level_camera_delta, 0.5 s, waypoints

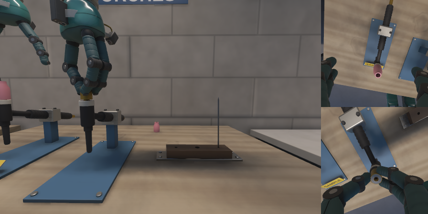R -148 -16 252, -1 100 3, 91 2 -42, 9, tips 0 -13 145, 12 11 146, -12 14 146. L -385 -97 339, 0 100 0, 99 0 16, 126, tips 0 75 145, 12 -74 147, -12 -74 147. Base. Camera 160, 0 9 100, 100 0 0

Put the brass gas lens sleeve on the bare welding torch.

R501501499498634504491t500512495i500493497m500489496 L500500500 B500500500
